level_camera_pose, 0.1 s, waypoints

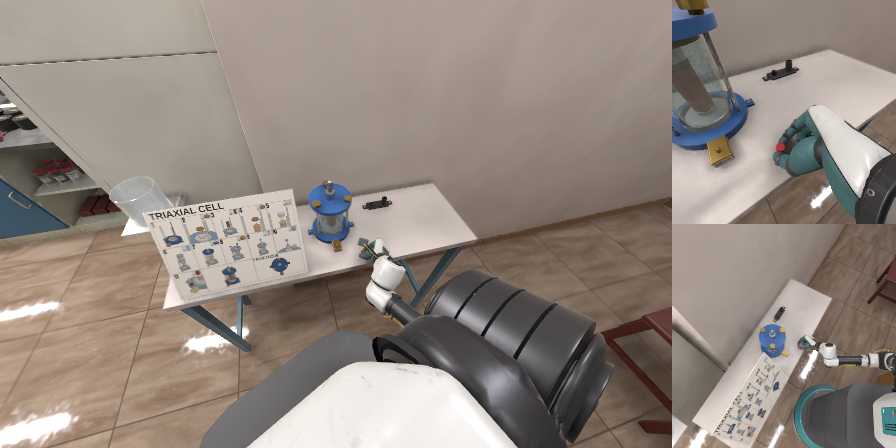R 103 698 448, -47 81 35, 59 0 81, 4, tips 15 33 124, 16 60 125, 7 44 70, -9 40 62, -21 40 55. Base. Head -35 50. Camera 714, 0 77 64, 100 0 0
R526674362453581535559500581004t500500500i500500500m500500500r500500500l500500500 B500500500 E500500

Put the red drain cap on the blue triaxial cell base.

R526674362453581535559499581000t501510497i502491497m500500497r500500497l500501498
